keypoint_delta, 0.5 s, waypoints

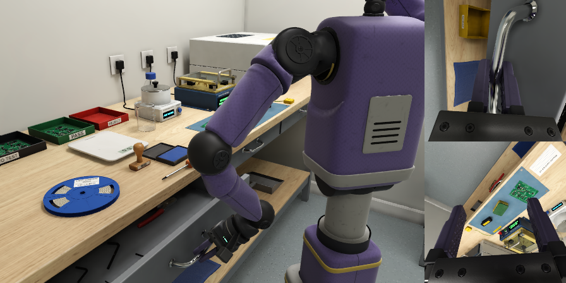R 223 -25 986, 0 100 1, -98 0 -20, 68. L -22 554 650, -74 67 5, -60 -70 39, 12. Camera 603, 0 38 93, 100 -1 0

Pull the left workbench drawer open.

R501501500500500499500500499 L521496488516520493503502501
